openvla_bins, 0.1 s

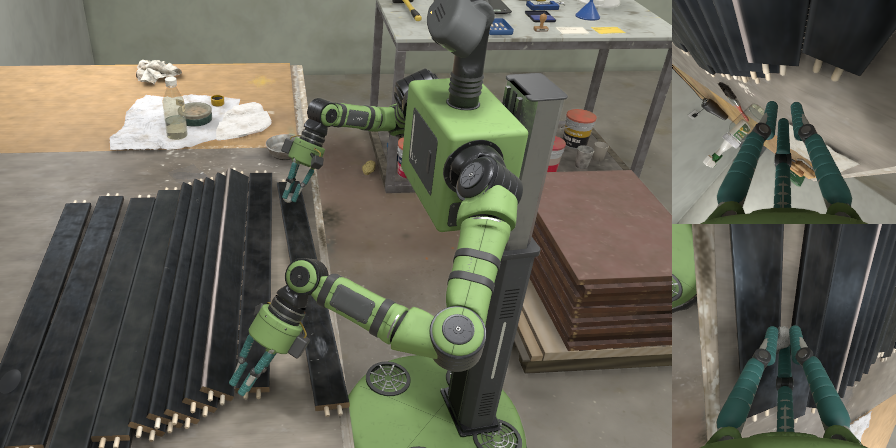R -121 -75 1753, -38 92 12, -53 -11 -84, 16. L -168 289 1217, -51 85 10, 56 25 79, 19. Camera 1011, 3 -82 -57

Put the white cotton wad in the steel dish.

126 120 138 128 139 135 38 128 128 128 128 128 128 47
